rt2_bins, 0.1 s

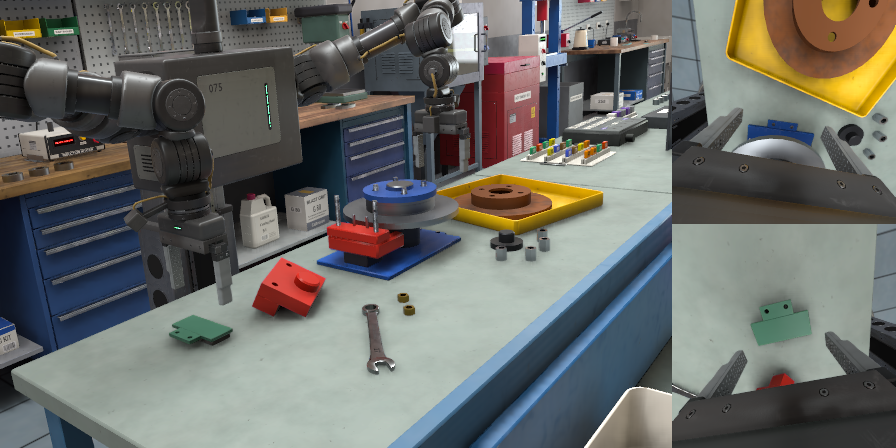R 393 -357 78, -1 1 -100, -100 1 1, 110. L 420 323 142, 0 0 -100, 100 -7 0, 110. Base. Camera 1210 -950 459, -63 72 -29, 76 64 -7

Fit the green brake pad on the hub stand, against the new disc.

0 128 126 121 128 128 128 1 128 128 128 128 128 128 1 128 128 128
